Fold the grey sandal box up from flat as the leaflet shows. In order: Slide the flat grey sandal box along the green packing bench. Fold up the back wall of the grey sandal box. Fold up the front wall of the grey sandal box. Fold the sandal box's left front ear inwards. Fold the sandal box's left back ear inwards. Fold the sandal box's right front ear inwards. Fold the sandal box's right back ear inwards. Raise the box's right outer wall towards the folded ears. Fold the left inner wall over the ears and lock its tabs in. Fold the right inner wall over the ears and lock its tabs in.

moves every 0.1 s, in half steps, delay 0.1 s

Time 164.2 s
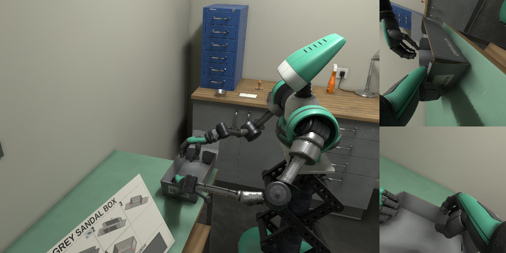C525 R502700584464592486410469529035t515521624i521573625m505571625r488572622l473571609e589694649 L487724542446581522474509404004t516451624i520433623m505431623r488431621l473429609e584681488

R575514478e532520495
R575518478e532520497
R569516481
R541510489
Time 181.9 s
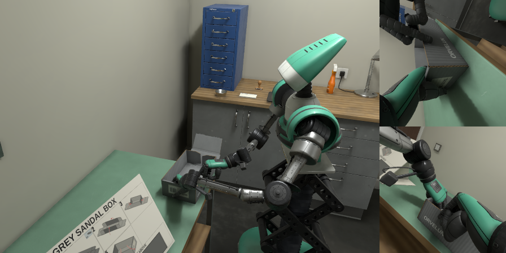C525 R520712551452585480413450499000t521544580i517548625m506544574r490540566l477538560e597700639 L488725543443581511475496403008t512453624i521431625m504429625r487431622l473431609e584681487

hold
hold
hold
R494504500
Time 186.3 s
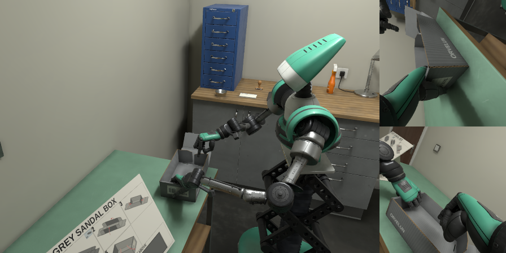C525 R514694580459589482411456485000t521544582i517548625m506543575r490540566l477538560e592692665 L487725542441581503490496401005t513452624i521433625m504431624r488430621l473431609e586680485

Rt495458540i503546501m498541546r498527550l499510538
Rt496449524i504541497m499554537r497554549l495543546 Lr499503500l501502500
Rt498464506i504526496m500544516r497563527l493562527
Rt499483498i502515496m500523501r500541505l495553503
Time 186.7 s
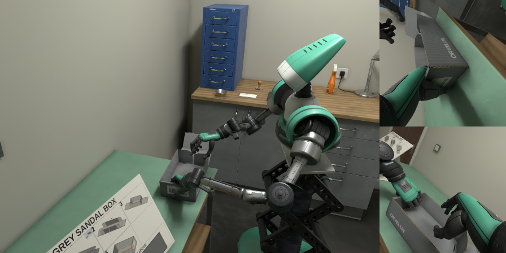C525 R514694580459589482411456485078t516499626i519596627m504588626r487577622l475563608e592692665 L487725542441581503490496401005t513452624i521433625m504431624r487430622l473431609e586680485

Rt499494498m500512499r501517498l500522495
Rr501506499l501508496
Rr500503499l500505497
hold
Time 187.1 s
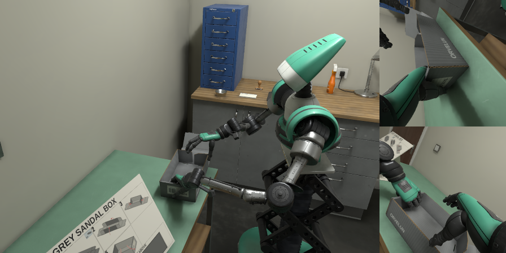C525 R514694580459589482411456485096t515489623i521606624m504606625r488606622l472601604e592692665 L487725542441581503490496401005t513452624i521433625m504431624r487430622l473431609e586680485

R498500500e515516483
Re533534463
R498500500e542542453
Re544540448
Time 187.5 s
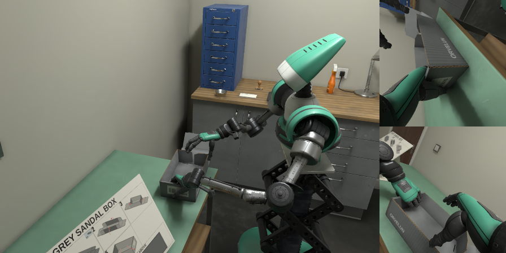C525 R514693580459589481411456485096t515488623i521606624m504606625r487607621l472605602e597697659 L487725542441581503490496401005t513452624i521433625m504431624r487430622l473431609e586680485

R498502502e535530455 Lr501504499l500501500
Re518514477
hold
hold
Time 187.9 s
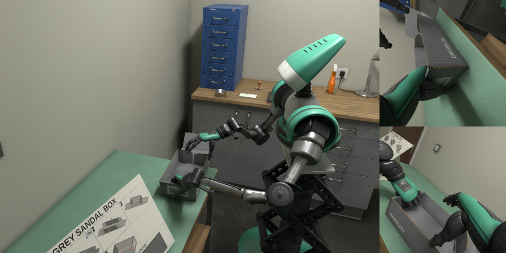C525 R514693580459589482411456485096t515488623i521606624m504606625r487607621l472605602e602701653 L487725542441581503490496401005t513452624i521433625m504431624r488430622l473431609e586680485

hold
hold
R498500504t500503501i500497501m500496500r500497500l500497502
R501496538504500496500t500502501m500497500l500498502
R504492576507500491500t500504501i500495501m500497500
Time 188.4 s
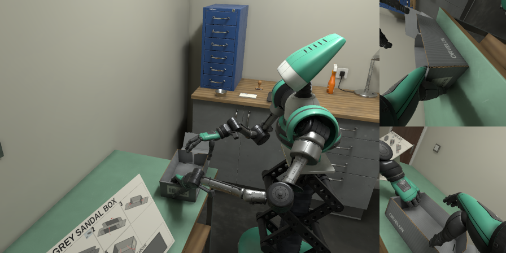C525 R514693583460590482411457484096t515490624i521604625m504603625r488604622l471603603e602701656 L487725542441581503490496401005t513452624i521433625m504431624r488430622l473431609e586680485

R503490594507500491500t500505501i500497501r500496500l501497501
R504490596507502491500t500510502i500496501m500498500r500494500l500496502
R504490596509502491500t500503500i500496500m500495500r500496500l500498501
R505490594509500491500t500505501i500497501m500498501r500495500l500499501
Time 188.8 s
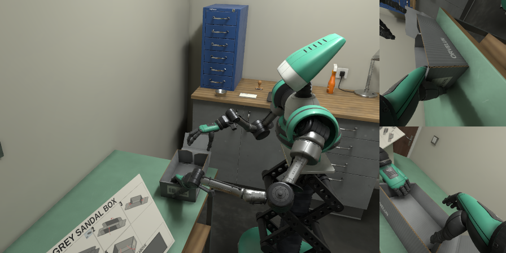C525 R516691604466593488408464483086t515498625i521598626m504600625r488599621l472597606e605698668 L487725542441581503490496401005t513452624i521433625m504431624r488430622l473431609e586680485

R505490594509500491500t500498499i500501499m500498500r500498500l500499500e519472567
R503490594507500491500t500502499i500497499m500495500r500495500l500497501
R505492592508498493500i500498499m500496500r500495500l500499501
R507496586506494496500t500504500i500496500m500495500r500495500l500496502
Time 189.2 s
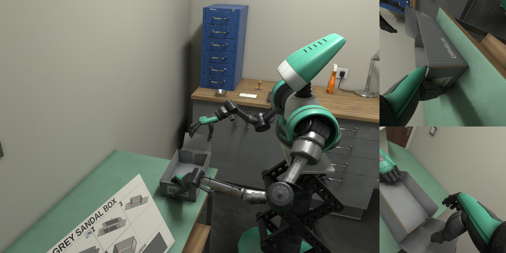C525 R517689624471595492407470481081t515499624i521595625m504596625r488594621l472595607e610692682 L487725542441581503490496401005t513452624i521433625m504431624r488430622l473431609e586680485

R512500577502486502500t500506500i500494500m500495500r500495500
R513504567498480506500t500506500m500495500r500495500l500495502 Lt504479491l499501500
R517508561497476510500t500505500i500495500m500495500r500495500l500496501
R517508559497476510500t500505500i500495500m500495500r500495500l500495501
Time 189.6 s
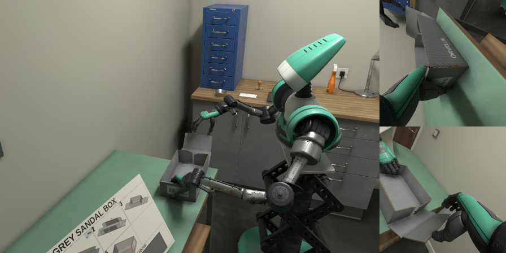C525 R520690639468594488411466469069t515506624i521589625m504590625r488588621l472589609e624684694 L487725542441581503490496401005t513452624i521433625m504431624r488430622l473431609e586680485

R517508559497474510500t500505500i500495500m500495500r500495500l500496500 Ll500502500
R517512557495474510500t500505500i500495500m500495500r500495500l500496500
R514524547493476515500t500504500i500495500m500495500
R509540533489482519500t500502500i500499500m500499500
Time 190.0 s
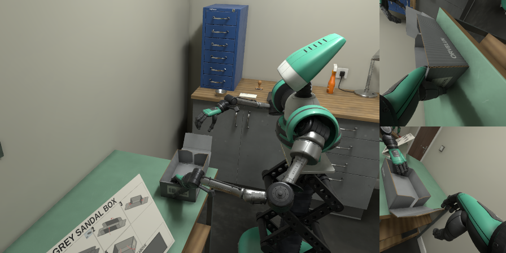C525 R524693651463590479422457455057t515511624i521583625m504584625r488582621l473583610e637676701 L487725542441581503490496401005t513452624i521433625m504431624r488431622l473431610e586680485

R501566518486488523500t501508500i500496500m500498500
R496588502484492527500t500501500i501499500m500498500
R496602494482494529500t500506500i500496500m500497500
R495600492482496527500t500497500i501500500 Lr500503499l501502499
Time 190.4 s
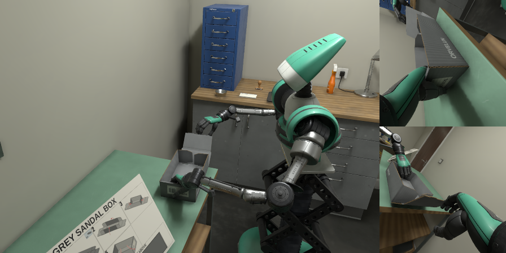C525 R523709652448579466435438456050t515515624i521580625m504581625r488581621l473583610e646687690 L487725542441581503490496401005t513452624i521433625m504431624r488431622l473431610e586680485

R495564490487498519500i500501500
Rt500497500
R498502498 Ll500501500
hold
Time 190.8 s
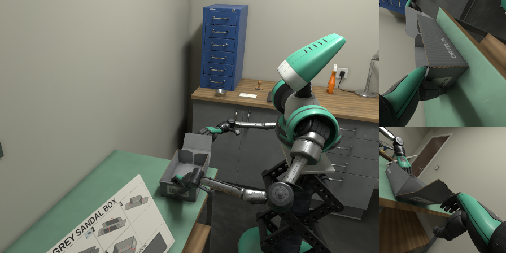C525 R523717651442572461441430460052t515513624i521581625m504580625r488581621l473583610e646696679 L487725542441581503490496401005t513452624i521433625m504431624r487430622l473432609e586680485

R498500494
R491500465498504504500
R483498433495506508500
R477490418495504508500
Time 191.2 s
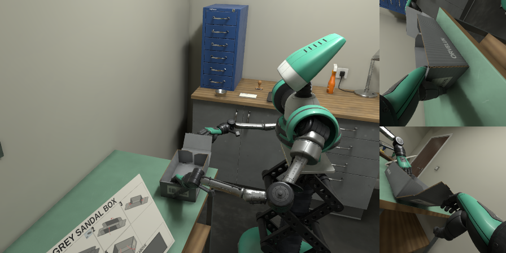C525 R521717644440569461442428462052t515513624i521581625m504580625r488581621l473583610e646698676 L487725542441581503490496401005t513452624i521433625m504431624r487430622l473431609e586680485

R477480418496500506500
R480474423498494502500
R480470427500488500500
R479472435502480498500
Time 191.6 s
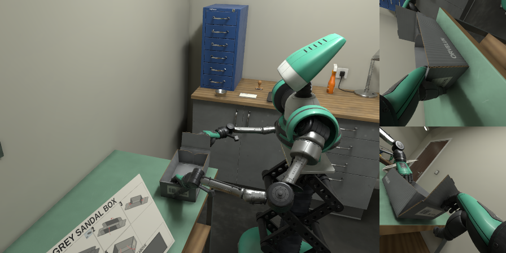C525 R517712627439567458445426461052t515513624i521581625m504580625r488581621l473583610e640699675 L487725542441581503490496401005t513452624i521433625m504431624r487430621l473431609e586680485

R479480441502474496500
R480488451504468494500
R483494459507466491500 L502514498
R485502465513466489500 Lt505478491
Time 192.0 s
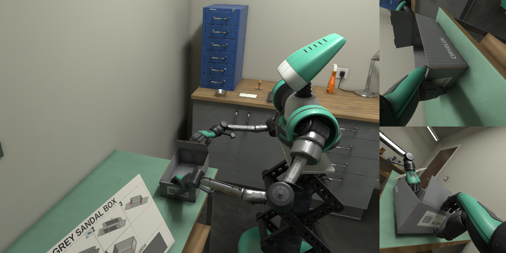C525 R513708617452571448452429448046t515513624i519570623m504580625r488581621l473583610e626698677 L487725541441581503490496401005t512453624i521434625m504432624r487431621l473432609e586680485

R485508467517466487500i502513502 Li500507498m501502500
R486510471519468486500i503519503 Li500506498
R488512473521468486500i503524504m500502500 Lt505475489m500502499
R488514477523470486500i503528504
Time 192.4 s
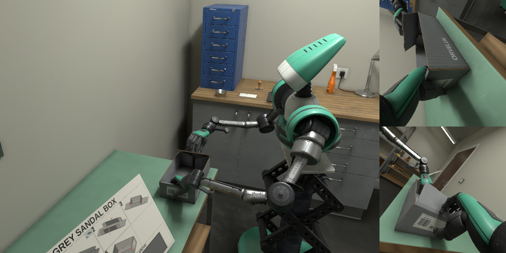C525 R511709614470581450461441429041t515513624i521559620m504580625r488581621l473583610e612694680 L486725541441581503490496401005t512455625i521436624m505433624r487431621l473432609e586680485

R488518477525472486500i503532505
R488522477527476486500i502536504
R490526479529480486500i502540504
R492532481533484487500i502543503 Lt506474489m500501500
